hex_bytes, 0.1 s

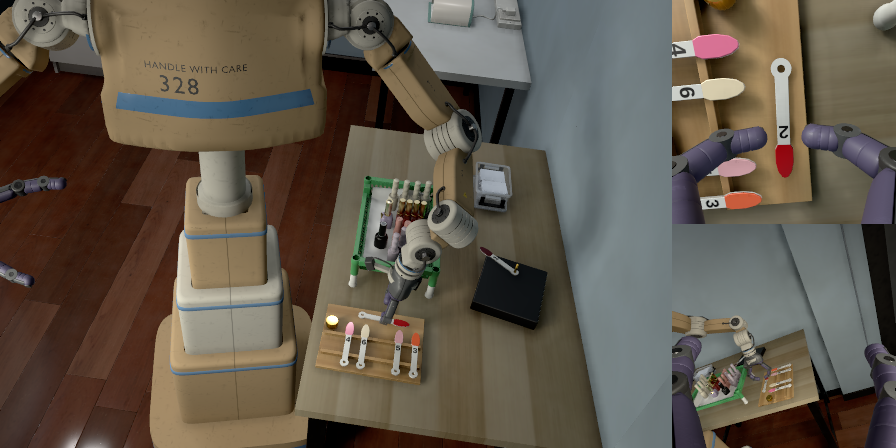R -374 645 640, 99 7 -9, -11 43 -90, 126, tips 0 -74 146, 0 74 147. L 182 1083 878, -20 98 5, 21 0 98, 24, tips 0 21 130, 0 -20 130. Base. Camera 1123, 5 69 73, 100 -7 0

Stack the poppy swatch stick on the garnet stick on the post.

8008068028008008000008008008008008008007E77FD87081A7F680ECF4800800800800800800800800800
